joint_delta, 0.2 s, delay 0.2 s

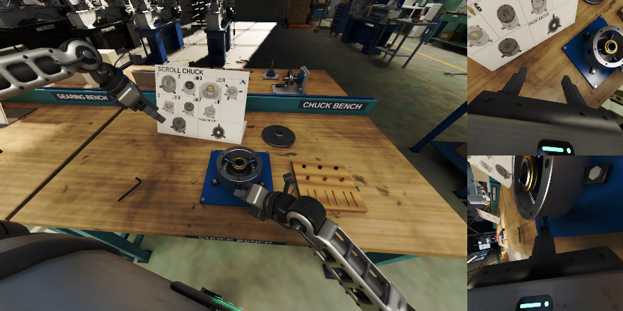R joints 15 20 -52 117 -147 53 57, 349 88 63, 32 77 -55, 17 -62 -76, 0. L joints 101 84 -99 96 -75 65 -29, 468 415 208, 40 -30 -86, -61 -80 0, 70. Torso joints 480. Base. Head 19 47. Camera 115 26 493, 65 22 -73, 32 -95 0

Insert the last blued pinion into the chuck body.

R526494494473516491499500 L499500500500500499499500 B500500500 E500499
